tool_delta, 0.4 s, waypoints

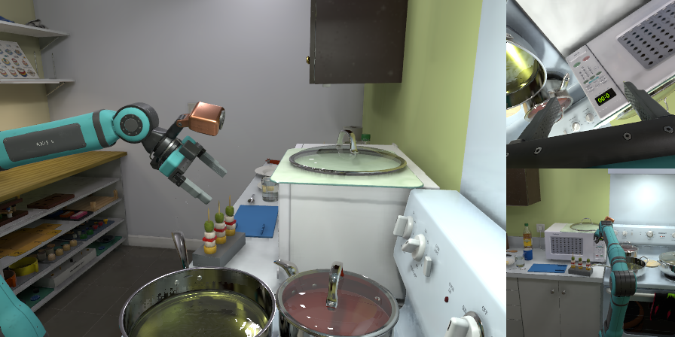R -97 233 825, 74 67 4, 27 -35 90, 98. Base. Camera 491, 0 23 97, 100 2 0

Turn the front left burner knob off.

R415373516500486514500 B500500500
